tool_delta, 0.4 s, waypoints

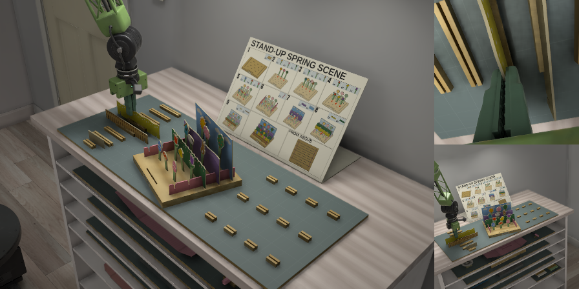R -265 775 1398, 0 100 0, -73 0 -69, 2. Base. Camera 806, 1 53 85, 100 -1 0

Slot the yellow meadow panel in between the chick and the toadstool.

R514504441500500500498 B500500500
